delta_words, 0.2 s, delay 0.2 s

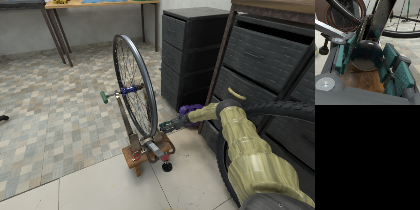R 45 815 714, -88 -1 -47, -44 39 81, 52. Base. Head -25 40. Camera 1033, 0 64 77, 100 0 0

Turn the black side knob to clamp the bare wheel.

R left 1 down 1 away 1 tipaway 0 close 10 B500500500 E499500
